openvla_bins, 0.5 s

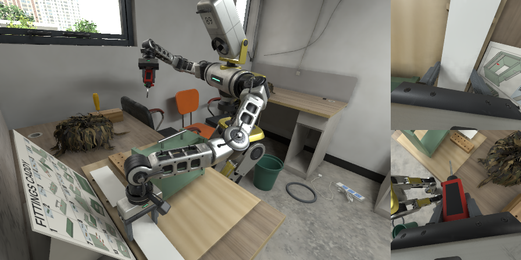R -262 -279 1090, 3 99 -12, -99 2 -13, 42. L -154 285 566, -6 90 43, -73 25 -64, 69. Base. Camera 533, 6 -90 -43

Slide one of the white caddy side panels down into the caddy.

128 128 128 128 128 128 74 138 77 97 128 128 128 136 128 128 128
